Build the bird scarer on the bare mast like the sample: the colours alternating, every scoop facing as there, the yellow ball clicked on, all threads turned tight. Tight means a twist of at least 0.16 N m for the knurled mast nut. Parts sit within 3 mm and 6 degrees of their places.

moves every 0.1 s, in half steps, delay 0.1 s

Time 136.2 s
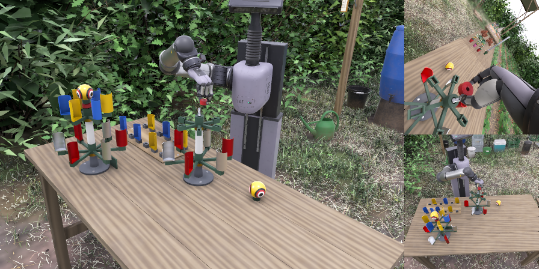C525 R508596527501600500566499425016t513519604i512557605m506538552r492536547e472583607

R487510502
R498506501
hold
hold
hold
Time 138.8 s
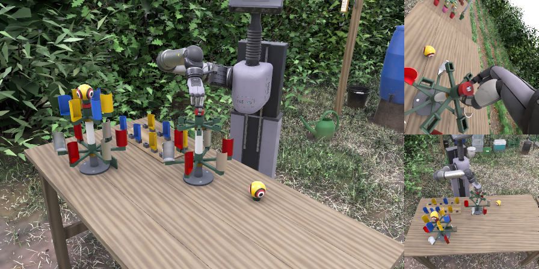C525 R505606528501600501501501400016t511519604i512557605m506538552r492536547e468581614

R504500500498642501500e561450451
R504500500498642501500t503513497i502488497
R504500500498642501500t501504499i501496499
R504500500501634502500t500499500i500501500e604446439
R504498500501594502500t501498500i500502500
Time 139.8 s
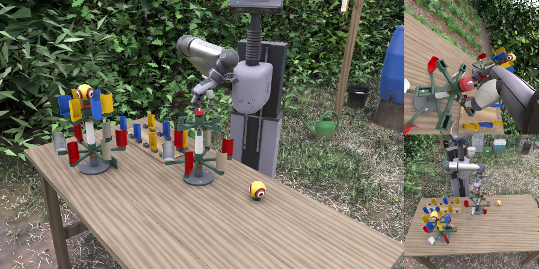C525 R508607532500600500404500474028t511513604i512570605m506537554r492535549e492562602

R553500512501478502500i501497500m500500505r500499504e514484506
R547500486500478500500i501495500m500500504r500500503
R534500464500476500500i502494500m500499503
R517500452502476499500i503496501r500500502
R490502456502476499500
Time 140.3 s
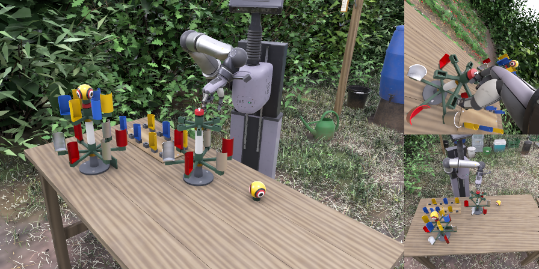C525 R517606532499600500409499459027t513511605i512566605m506537561r492534555e495558604

R468502471500478500500
R456498497500478500500i500501500
R454498520500478500500i499501500m499500501
R461498539500478500500e442504550
R470498557500480500500i497504500e444504554
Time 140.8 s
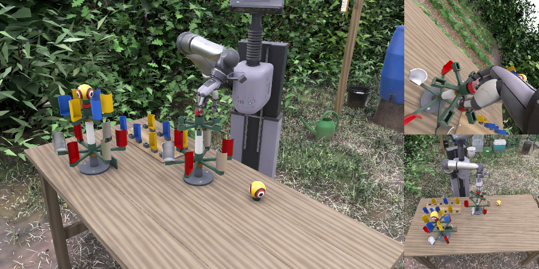C525 R512607528500600500417500444028t513511605i516567606m505536562r492534556e491560605

R491498564500480500500e456502548
R520498555500480500500i497492500e474498535
R542498527500478500500i498490500e493498512
R549500501501478502500i499492499
R541500478500478500500i500494499
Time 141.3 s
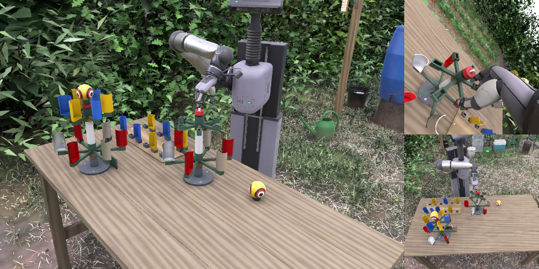C525 R511607538500600500427499432029t513511605i511569605m505536563r492534556e482560614

R528500462500478500500i501497500
R504500458502480499500i501499500
R482500462502480499500i501501500
R462500481500478500500i500502500
R448500498500478500500
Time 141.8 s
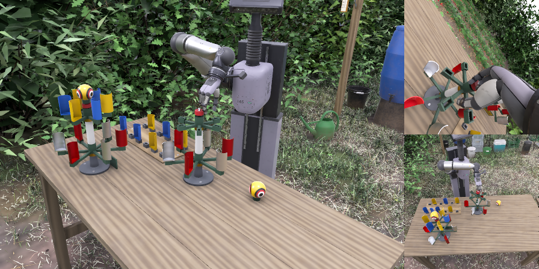C525 R514607531500600500438500421025t513511605i513563605m505536562r492534556e484561611

R446500522498480501500i499506501e451524541
R447500541500482500500i498508501
R465500557500482500500
R497498557500480500500i497493500
R531498541501480502500i498492500
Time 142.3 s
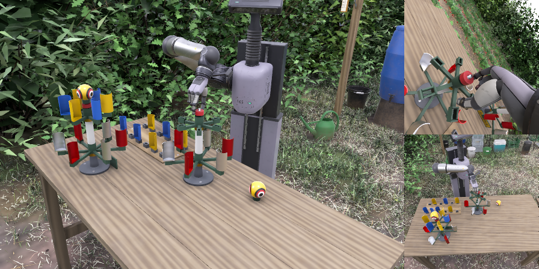C525 R505607536500600500452500412031t513511605i513574605m505536563r492534556e475565619

R546500518501480502500i499493500
R548500493500478500500i500494500
R541500474502476499500i501497500
R520500459502478499500i501500500
R497502457500478500500
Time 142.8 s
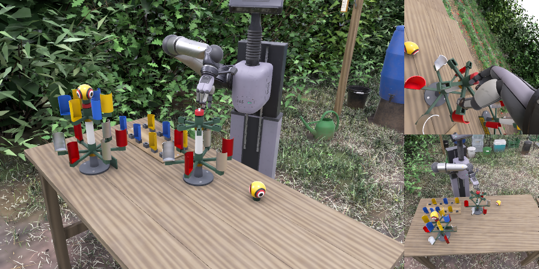C525 R513607537500600500467500406026t513511605i512565605m505536562r492534556e474565621

R473500467500480500500i501502500e487524491
R456500479500480500500i500504500
R461500488i499506500
R469500495i498508500
R479500501500500500500i496503500
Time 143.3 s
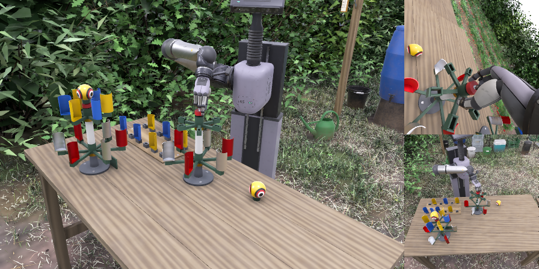C525 R509607531500600500481500402029t513511605i515570605m505536563r492534556e473569618

Ri497499500
R500498504i497496500
Ri498494500
Ri499493500
R492498511500500500500i500492500
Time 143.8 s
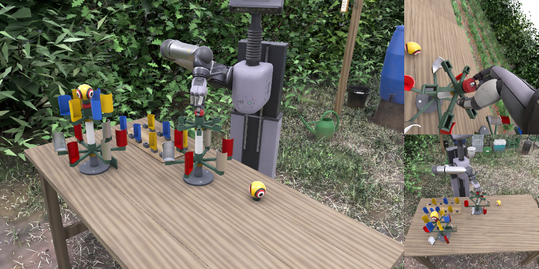C525 R507607531500600500481500402031t513511605i511573605m505536563r492534556e472569619

R477498522500494500500
R473498535500490500500i501491500
R481498547500488500500i501490500
R504496549500488500500i502489499
R529498542501488502500i502490499
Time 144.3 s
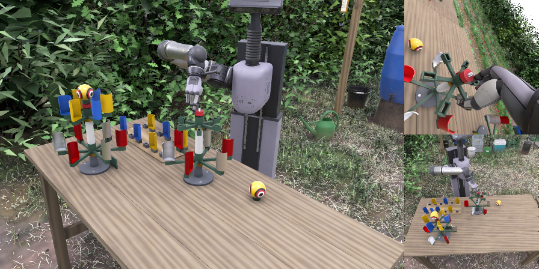C525 R502607536500600500486500401029t513511605i511569605m505536563r492534556e469571624

R546498522501486502500
R552500497501486502500i501499500e509496482
R540500476500486500500i500504501e512500470
R521500461500488500500i500505501e511504463
R497500457500488500500
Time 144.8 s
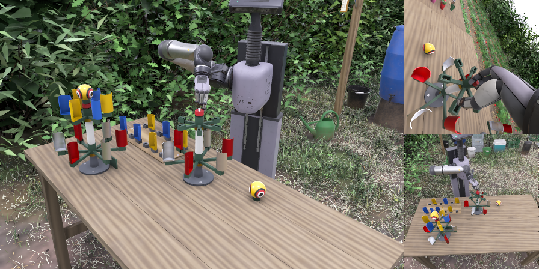C525 R510607538499600500496500400026t513511605i513564605m505536563r492534556e469571625

R475498461500488500500i500504500
R456500477500488500500i499504500
R440500496500488500500i498506500
R440502518500488500500
R455502540500488500500i497495500
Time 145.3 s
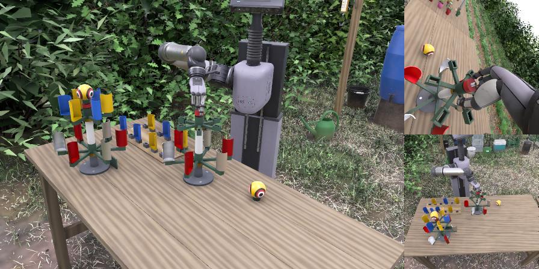C525 R504607532500600500506500400032t513511605i514575605m505536563r492534556e469573621

R488500548500488500500i498492500
R518498547500488500500i499491500
R541498529500488500500i501492500
R554498510500486500500i501494500
R549498487501486502500i501497500e511496472
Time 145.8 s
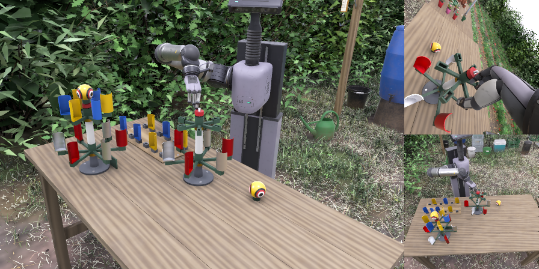C525 R503607540500600499515499401027t513511605i511565605m505536562r492534556e465575629

R534500466501486502500e513500463
R508500456500486500500i501502501e510508462
R481500456500486500500
R472500465500490500500i500506501
Ri498509500
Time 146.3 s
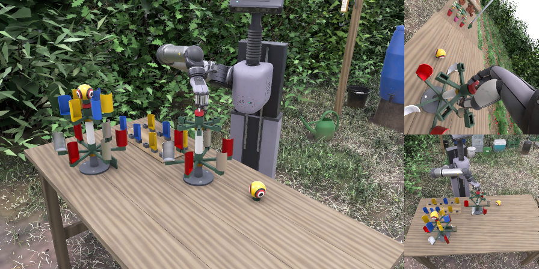C525 R508607534500600500526500404024t513511605i515561606m505536563r492534556e467576622

R478502486i497507500
R486502498i498502499
Ri497499499
Ri497497499
Ri498495500
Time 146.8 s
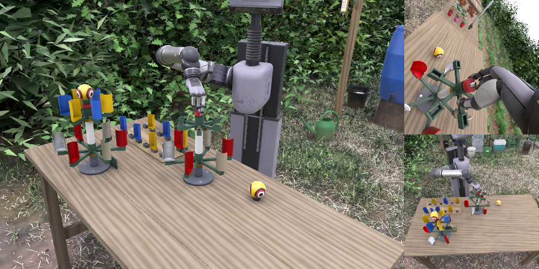C525 R505607531500600500527500404031t513511605i513573605m505536563r492534556e467576620

Ri499494500
Ri500493500
R499498503i500492500
Ri500491500
R485498505500498500500i500491500
R465498510500496500500i500491500
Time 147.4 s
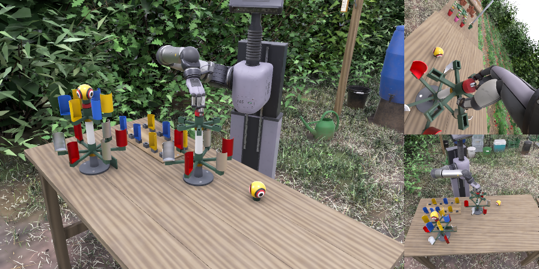C525 R505607531500600500527500404030t513511605i512572605m505536563r492534556e467576620

R458498523500494500500i501490500
R463498538500494500500i501488500
R488498548500492500500i502488499
R515498550500492500500
R539498535500490500500
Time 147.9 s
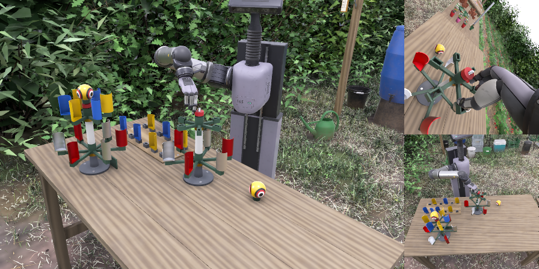C525 R498607535500600499531499405026t513511605i512564605m505536562r492534556e464579626

R549500514500490500500i500502501
R546500489500490500500i500506501e510496475
R534500470500492500500i500506501e515496462
R511500459500492500500i500504500e515502457
R487500455500492500500i499504500e511506463
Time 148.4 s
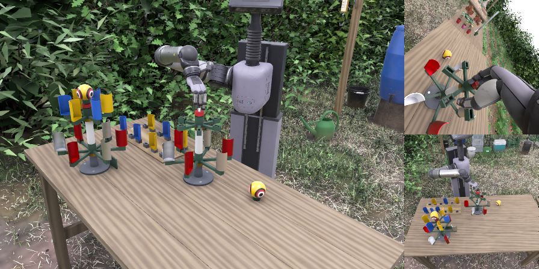C525 R507607538500600499538499407026t513511605i513564605m505536563r492534556e465578625

R459500466500492500500e503512479
R433500481500494500500i498506500e493516499
R431500509500494500500i497500500
R449500536500494500500i497492500
R492498553500492500500i499490500
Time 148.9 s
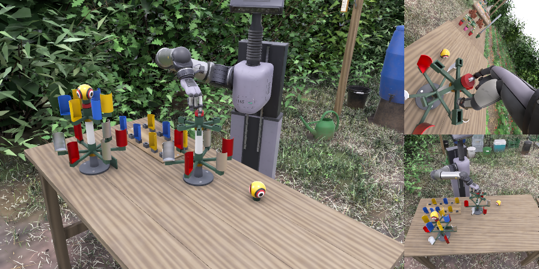C525 R500607532500600500544500410032t513511605i513577605m505536563r492534556e465580621

R536496551499490503500i500491500
R562498532501490502500
R568500507501492502500
R549500478500492500500i501501500
R527498456500492500500i501502500
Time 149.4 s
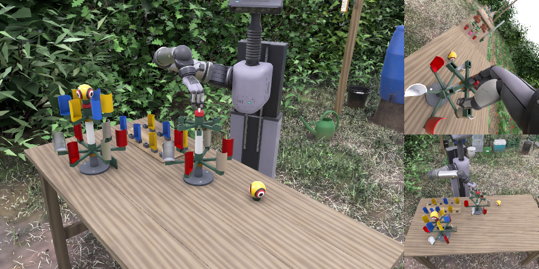C525 R504607540500600500549500413027t513511605i512566605m505536563r492534556e464580626

R496498446500492500500e517508452
R466500452500490500500
R446500471500490500500
R435500489500492500500
R442500513500494500500i499494500
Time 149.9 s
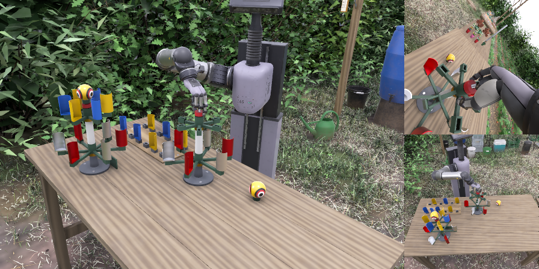C525 R504607531500600500556500417030t513511605i514573605m505536563r492534556e467581618

R457500534500494500500i499491500
R491498551500492500500i500491500
R530498557500490500500i500494500
R555498540500490500500i500499500
R564500518500490500500i500502500
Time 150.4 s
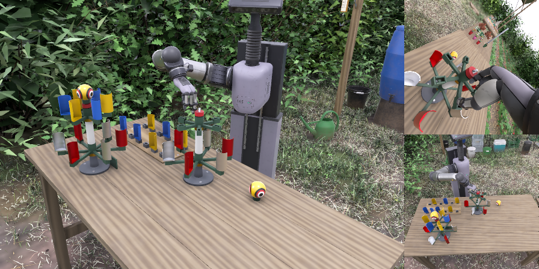C525 R497607537500600500560499420027t513511605i512565605m505536563r492534556e464583624

R553500486500492500500
R536500460500492500500
R505500446500492500500e521504448
R474500446500492500500t500502500i500498500e518510454
R471498458500494500500t500505500i500495500e514510464
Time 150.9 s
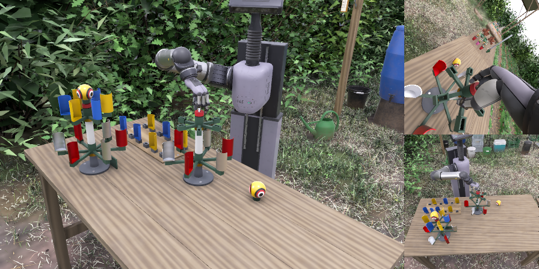C525 R506607534500600500565500424027t513511605i512567605m505536563r492534556e466581619

R484498472i499500500
R499500480t500505500i498500500
R515498490t500505500i499501500
R520496495t500505500i500501500
Rt500504500
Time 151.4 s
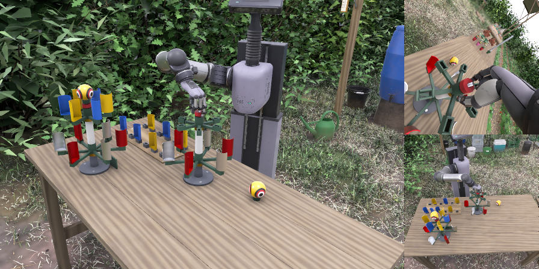C525 R504608528501600500568500426023t513517605i513569606m505536563r492534556e469582613

R508498498t500505500
Rt500505499i500495500m500500499r500500499
Rt501517495i501483498m501500498r500500498
Rt503528489i503472493m501500497r500500497
Rt504533485i504470489
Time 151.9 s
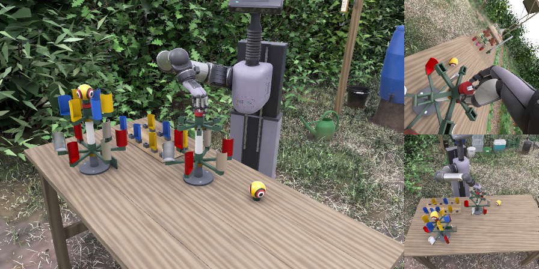C525 R505607528500600500567500426017t512521605i513564605m505536562r492534555e469582612

Ri503474490m500500497r500500498
R506498499500512500500t505535484i503471488r500500498
R506498499500532500500m500500497r500500498
R504496498498550501500t506536484m500500497r500500498
R505496497498556501500
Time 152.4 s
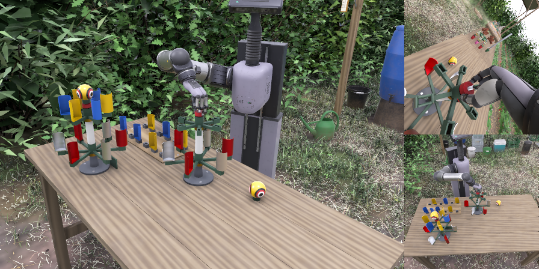C525 R505607528500600500562500422013t510522604i515560605m505536558r492534551e469581614

R505496497498558501500t508536483m500500497r500500498e501476520
R504498498500560500500t511536483r500500498
R503496496500560500500
R504496498500560500500t515535483m500501499r500501499
R504496498498560501500
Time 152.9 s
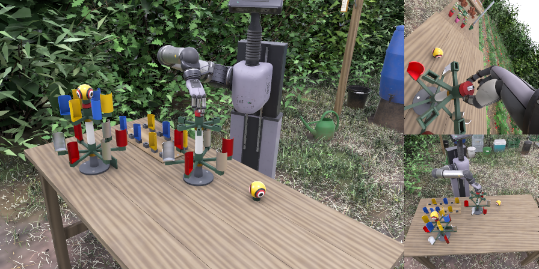C525 R505607528500600500525500403011t504524603i517558605m506536554r492534549e469575618

R504496498498560501500t518535483m500501499r500501499e519468498
R506496499498550501500
R505496497498538501500t520535483r500501499
R504496498500528500500
R504496498500524500500t521536482
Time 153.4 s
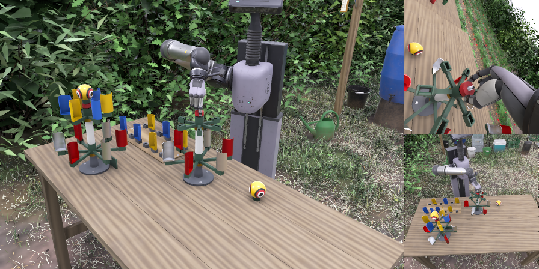C525 R506608528500600500487500401011t503524603i518558605m506537553r492535547e473569618

R504496498500522500500
R504496498500522500500t523536482i500472488r499501500
R502498499500498500500
hold
Rt522537481i503474490
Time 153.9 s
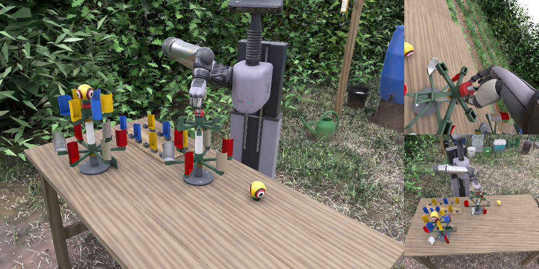C525 R506607528500600500475500403012t505523604i514559605m506537553r491536547e475567617

R511500499i504476491
hold
R505498497500500500500
R505498497
Rt515535481
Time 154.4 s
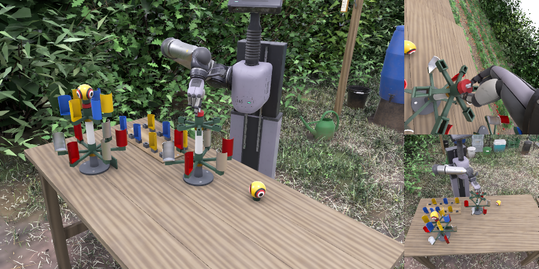C525 R504607529500600500479500402011t512524604i512559604m506537553r491536547e474567618

hold
Rt513534483
R512500497500498500500t508517494i502488497
R515500495500492500500t499500500i500501500
R517500494500488500500t500498500i500502500
R513500496500486500500t502498500i500502500
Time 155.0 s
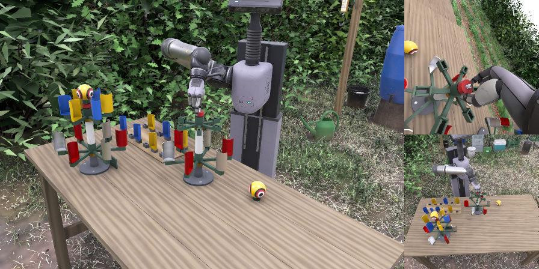C525 R505607528500600500482500402014t510522604i512560605m506537553r491536547e473568618

R510500497500490500500t503498500i500503500
R504498500t503490499i500509500m500499503r500499502
Rt503488499i500509500m500499506r501498505
Rt502491500i500505501m500499507r501498506
Rt501497500i501499500m500500505r500499505
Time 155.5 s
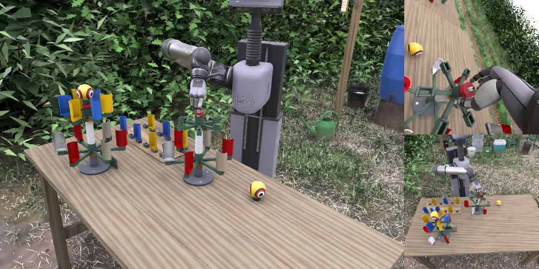C525 R506607528500600500488500401029t513511604i512569605m506536557r491535550e473568618

Rt500501500m500500504r500499504
Ri501498500
hold
R501500502
hold
hold
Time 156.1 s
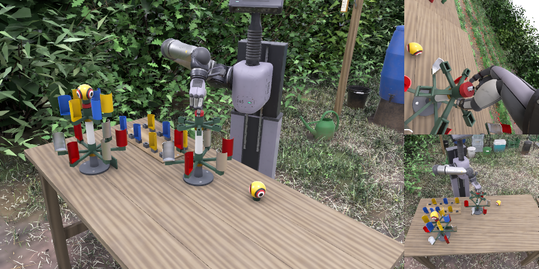C525 R506608528500600500488500401029t513510604i513567605m506536562r492533555e473568618

hold
R503496501
R503482501
R501464502500498500500t500496500i500505500
R499448507500496500500
R493444517500490500500
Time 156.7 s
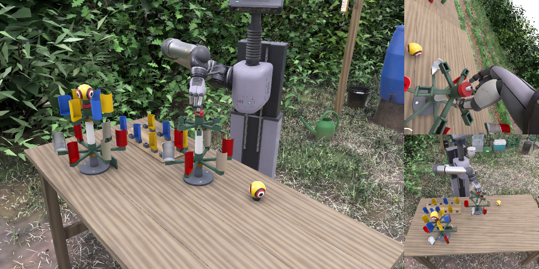C525 R505605528500600500488500401030t513510604i513568605m506536562r492533555e473568618

R478448542500482500500e477506540
R464464568500472500500e458524565
R456496597500464500500e442546588
R456530612500458500500
R462558618500454500500
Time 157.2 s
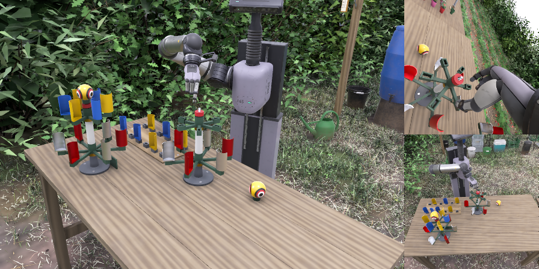C525 R500597538500600500503500400035t513506604i513572605m506536562r492533555e468570628

R469576619500452500500
R474588617501452502500
R477594613503452501500
R477598609503452501500
R479604603502450499500
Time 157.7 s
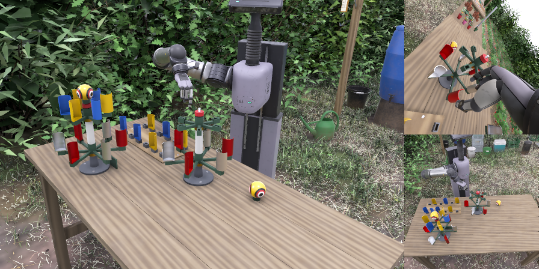C525 R492612564500600499537499407035t513506604i513572605m506536562r492533555e458588652

R481610594502450499500
R484614581502454499500
R489606561500468500500
R492592539500482500500
R497566521
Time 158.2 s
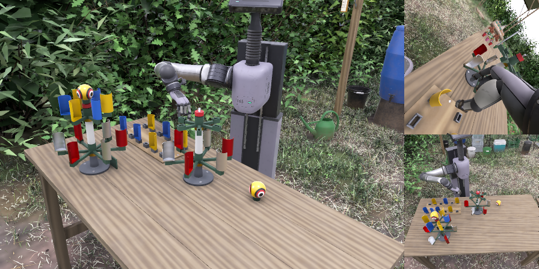C525 R488636583501600499566499424035t513506604i513572605m506536562r492533555e461605671

R500544509
R501522502
hold
hold
hold
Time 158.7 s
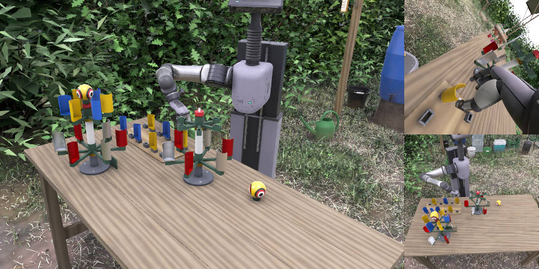C525 R487646586501600500568499427035t513506604i513572605m506536562r492533555e462608675

hold
hold
R501498497
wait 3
R504510498501500502500
R504520498
R504532498
R502538499t500506500i500495500
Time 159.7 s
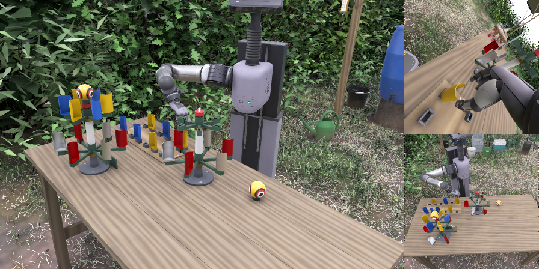C525 R487647586500600500568500426035t513506604i513572605m506536562r492533555e462607674

R502534499i500494500
R502524499t500506500
Rt500504500i500495500
R502504499t500504500i500495500
Ri500498500
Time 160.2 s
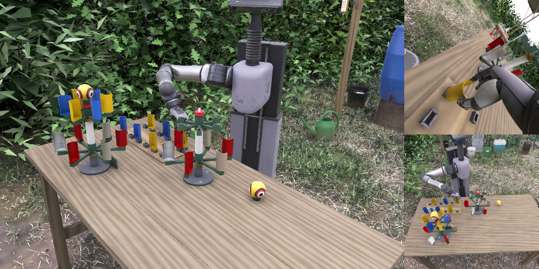C525 R487653586500600500568500426026t513512604i513566605m506536562r492533555e462608674

Rt500504500i500496500
Rt500509499i501491499m500500498r500500498
Rt500514498i501486498m500500497
Rr500500497
Rt501515498i501485497m500500497
Rm500500497r500500498
R502502499r500500498
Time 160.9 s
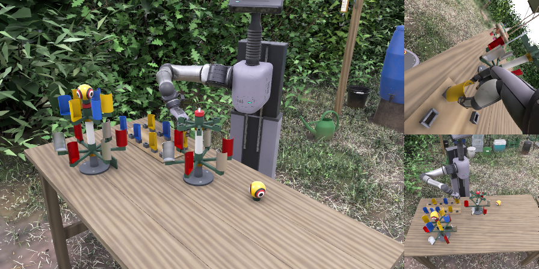C525 R487653586500600500568500426023t513514604i512564605m506536558r492534552e462608674

Rm500500497r500500498
hold
Rm500500498r500500498
hold
R502492499m500501498r500501498
R502478499
R503454496
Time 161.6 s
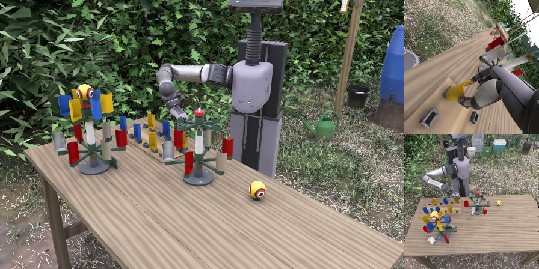C525 R488653586500600500568500426023t513514604i512564605m506537553r492534548e462608674

R506430490
R513406476500506500500r500501499
R522388458500516500500
R529376444500530500500
R533374435500538500500
